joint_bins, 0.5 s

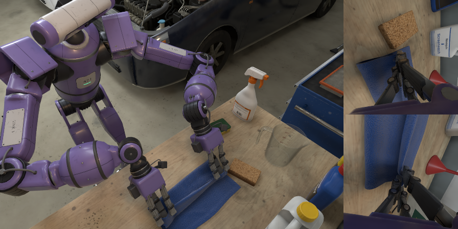R joints 86 51 -57 105 -142 80 -20, 709 -62 48, 64 1 -77, 77 1 64, 0. L joints 72 64 -41 108 42 -74 -33, 712 200 49, 64 0 -77, 77 1 64, 0. Torso joints 428. Camera 952 -231 831, -53 44 -72, 63 77 0

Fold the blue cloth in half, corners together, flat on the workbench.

126 127 127 125 127 125 128 60 127 126 126 125 125 131 127 60 128
